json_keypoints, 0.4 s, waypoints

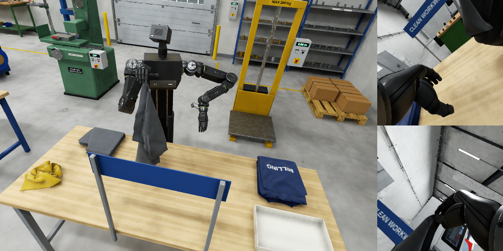R 557 -115 681, 91 0 -42, 42 0 91, 0, tips 13 38 102, 17 49 106, 3 47 104, -11 43 102, -23 45 92. L 438 236 283, 17 -3 -99, -97 17 -17, 59, tips 13 -3 104, 18 -75 105, 3 -75 105, -11 -76 102, -23 -78 91. Base. Camera 1586 -81 1155, -79 16 -58, 15 99 7
{"right": {"points": [448.3, -114.6, 731.6, 552.8, -115.1, 671.8, 561.3, -115.1, 690.0], "thumb": [13.2, 38.3, 101.9], "index": [16.9, 49.4, 105.9], "middle": [3.0, 46.9, 103.9], "ring": [-10.7, 43.0, 102.3], "little": [-23.1, 45.1, 91.8]}, "left": {"points": [418.0, 239.9, 401.5, 399.7, 242.9, 276.5, 476.6, 229.2, 290.1], "thumb": [12.6, -3.3, 104.3], "index": [17.7, -75.1, 105.3], "middle": [3.3, -75.4, 105.5], "ring": [-10.9, -75.5, 101.7], "little": [-23.1, -77.7, 90.8]}, "base": [0.0, 0.0, 0.000]}

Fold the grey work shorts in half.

{"right": {"points": [448.1, -112.6, 732.2, 552.7, -113.2, 672.5, 561.1, -113.2, 690.6], "thumb": [15.2, 52.7, 94.9], "index": [16.5, 35.4, 100.5], "middle": [3.3, 43.6, 102.3], "little": [-22.6, 45.7, 91.8]}, "left": {"points": [417.9, 241.4, 401.2, 399.7, 244.2, 276.2, 476.7, 230.5, 289.8], "thumb": [12.6, -3.3, 104.2], "index": [17.7, -75.3, 105.3], "middle": [3.4, -75.5, 105.5], "ring": [-10.9, -75.7, 101.7], "little": [-23.1, -77.8, 90.8]}, "base": [-9.8, 108.4, -0.106]}
